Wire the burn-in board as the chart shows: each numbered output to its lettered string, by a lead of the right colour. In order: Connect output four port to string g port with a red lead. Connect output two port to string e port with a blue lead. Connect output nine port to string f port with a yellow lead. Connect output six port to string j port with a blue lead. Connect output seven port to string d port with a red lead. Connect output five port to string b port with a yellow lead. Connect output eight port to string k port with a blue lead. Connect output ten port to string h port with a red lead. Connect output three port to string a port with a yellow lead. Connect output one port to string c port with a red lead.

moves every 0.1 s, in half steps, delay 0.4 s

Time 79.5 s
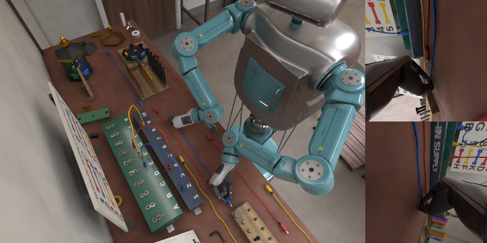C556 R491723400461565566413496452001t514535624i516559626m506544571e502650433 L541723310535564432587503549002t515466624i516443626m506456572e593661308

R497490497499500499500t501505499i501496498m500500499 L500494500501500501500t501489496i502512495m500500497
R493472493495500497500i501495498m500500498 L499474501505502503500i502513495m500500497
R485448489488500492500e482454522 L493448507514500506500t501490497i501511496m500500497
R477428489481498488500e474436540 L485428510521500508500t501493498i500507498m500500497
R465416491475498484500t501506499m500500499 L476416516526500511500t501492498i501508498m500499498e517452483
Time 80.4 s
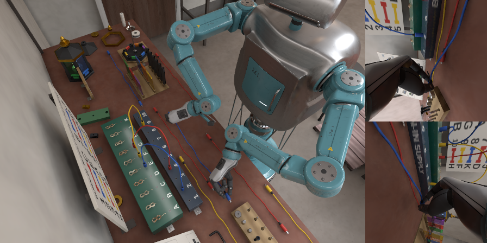C556 R487711398465574558413497451001t515535624i516559625m506544567e499641438 L539712311531573440587502549002t514466624i516443626m506456564e596656305

R448426501467500481500 L458426524533498519500e499472499
R446430503468500483500m500500501 L458430524533498519500m500501502
R446434503468500483500 L456436523533498519500i500506498
R446442503467500481500 L455442527533496519500
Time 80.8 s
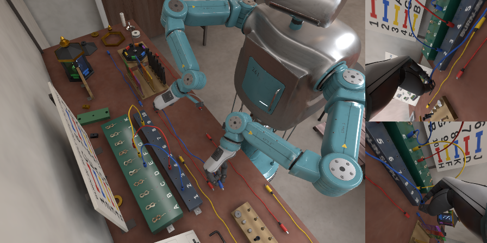C556 R476694396477589539412499452001t515536624i516559625m506544564e493629455 L531694317522589460587501550002t515466624i516443626m506455563e599647303

R445450501467500481500 L453450528533496519500
R443458502468500483500 L452458530531498520500
R445464501467500484500 L450464531531498520500
R445472501466500482500 L450472534531498520500t501495499
